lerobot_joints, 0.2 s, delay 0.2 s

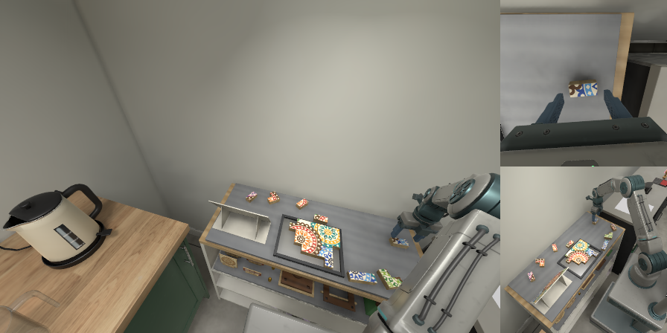R joints 35 48 5 84 -5 48 -31, 563 -316 877, 0 0 -100, 5 -100 0, 71. Torso joints 531. Base. Camera 6 174 1555, 75 22 -62, 28 -96 0
{"j1.pos": 35.4, "j2.pos": 48.3, "j3.pos": 5.2, "j4.pos": 83.9, "j5.pos": -5.4, "j6.pos": 47.9, "j7.pos": -31.3, "grip.pos": 65, "t1.pos": 531.4, "forward.pos": 0.0, "left.pos": 0.0, "turn_left.pos": 0.0}

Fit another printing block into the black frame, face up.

{"j1.pos": 35.3, "j2.pos": 49.4, "j3.pos": 5.0, "j4.pos": 84.1, "j5.pos": -5.5, "j6.pos": 46.5, "j7.pos": -31.2, "grip.pos": 65, "t1.pos": 531.4, "forward.pos": 0.1, "left.pos": 0.0, "turn_left.pos": 0.0}
